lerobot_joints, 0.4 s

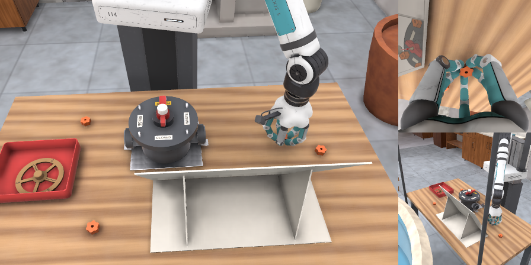R joints -57 50 92 0 38 -104, 374 485 43, 0 0 -100, -95 32 0, 22, tips 0 -16 145, 18 -7 145, 13 17 146, -12 15 145, -15 -5 145. Torso joints 726. Camera 969 345 724, -64 -11 -76, -17 99 1
{"j1.pos": -57.0, "j2.pos": 49.8, "j3.pos": 92.3, "j4.pos": 0.0, "j5.pos": 37.8, "j6.pos": -104.4, "grip.pos": 14, "thumb_x.pos": 0.0, "thumb_y.pos": -15.7, "thumb_z.pos": 145.1, "index_x.pos": 17.8, "index_y.pos": -6.6, "index_z.pos": 144.6, "middle_x.pos": 13.1, "middle_y.pos": 17.3, "middle_z.pos": 145.9, "ring_x.pos": -12.0, "ring_y.pos": 14.9, "ring_z.pos": 144.9, "little_x.pos": -15.5, "little_y.pos": -4.8, "little_z.pos": 145.2, "t1.pos": 726.1}

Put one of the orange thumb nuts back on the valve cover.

{"j1.pos": -51.7, "j2.pos": 34.4, "j3.pos": 109.8, "j4.pos": 0.2, "j5.pos": 35.5, "j6.pos": -120.9, "grip.pos": 4, "thumb_x.pos": 0.0, "thumb_y.pos": 2.1, "thumb_z.pos": 134.2, "index_x.pos": -5.2, "index_y.pos": 1.7, "index_z.pos": 128.9, "middle_x.pos": -4.9, "middle_y.pos": -7.2, "middle_z.pos": 126.5, "ring_x.pos": 4.0, "ring_y.pos": -5.3, "ring_z.pos": 128.2, "little_x.pos": 10.5, "little_y.pos": 3.1, "little_z.pos": 127.2, "t1.pos": 726.1}
